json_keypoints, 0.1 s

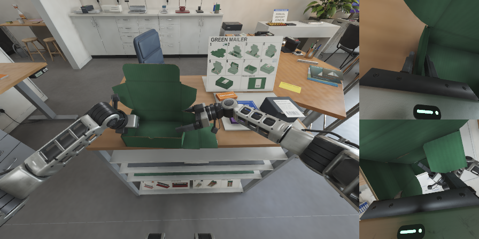R 493 1 921, -2 94 -33, -99 4 16, 106. L 496 213 887, 54 -3 -84, -4 -100 1, 26. Base. Head 0 47. Camera 119 0 1328, 68 0 -73, 0 -100 0
{"right": {"points": [494.9, -112.5, 961.6, 554.7, -1.8, 911.1, 430.5, 2.9, 931.7]}, "left": {"points": [431.7, 216.3, 988.3, 495.1, 189.6, 887.3, 497.0, 235.9, 886.9]}, "base": [0.0, 0.0, 0.000], "head": [0.001, 0.819]}

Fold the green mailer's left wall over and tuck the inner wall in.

{"right": {"points": [494.8, -113.5, 955.6, 554.1, -3.1, 904.4, 430.8, 1.7, 924.7]}, "left": {"points": [431.3, 216.6, 985.7, 496.2, 199.6, 885.3, 497.3, 228.0, 885.2]}, "base": [0.1, 0.1, 0.000], "head": [0.000, 0.817]}
